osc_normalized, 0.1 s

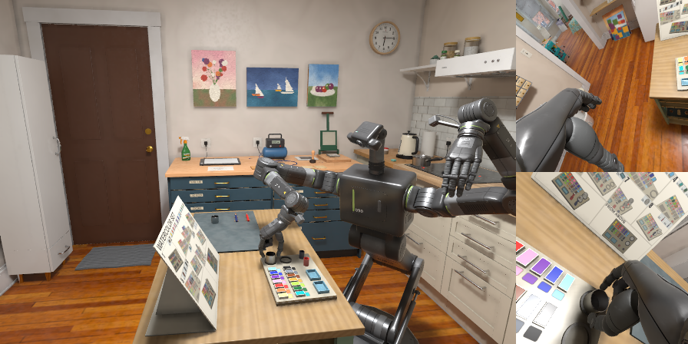R 543 -192 51, -1 1 -100, 79 -62 -1, 28, tips 15 17 124, 15 75 125, 6 45 64, -10 41 57, -22 41 51. L 414 343 398, 0 0 -100, -100 0 0, 96, tips 15 12 123, 21 -106 124, 4 -106 125, -13 -107 122, -28 -104 102. Base. Camera 1378 493 632, -72 -65 -23, -67 74 0

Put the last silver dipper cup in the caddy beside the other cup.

[-0.013, -0.046, 0.053, -0.001, 0.001, 0.014, 0.25, 0.000, 0.000, 0.000, 0.000, 0.000, 0.000, 0.000, 0.002, 0.007, 0.000, 0.001, 0.007, -0.001, -0.003, 0.009, 0.000, 0.000, 0.000, 0.000, 0.000, 0.000, -1.00, 0.000, 0.000, 0.000, 0.000, 0.000, 0.000, 0.000, 0.000, 0.000, 0.000, 0.000, 0.000, 0.000, 0.000, 0.000, 0.000, 0.000, 0.000]
